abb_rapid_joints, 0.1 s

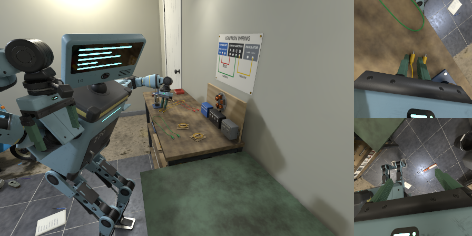R joints 63 135 8 123 -32 101 -152, 240 -360 332, 0 0 -100, 0 -100 0, 110. L joints 125 108 -92 104 107 -102 -115, 274 562 53, -14 -31 -94, -92 40 0, 22. Torso joints 360. Base. Camera 647 -702 575, -18 88 -43, 98 20 -1
T_ROB_R: MoveAbsJ [62.8,134.7,7.5,123.0,-32.3,100.7,-151.8], vmax, fine, tool0;
T_ROB_R: g_MoveTo 110.0;
T_ROB_L: MoveAbsJ [124.6,107.9,-91.6,104.2,107.5,-101.6,-115.1], vmax, fine, tool0;
T_ROB_L: g_MoveTo 21.8;
Set_torso [360.3];
Set_base [0.0,0.0,0.0];

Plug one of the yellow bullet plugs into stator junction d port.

T_ROB_L: MoveAbsJ [122.7,108.0,-94.6,103.8,106.5,-97.2,-117.0], vmax, fine, tool0;
Set_base [0.0,0.1,0.0];
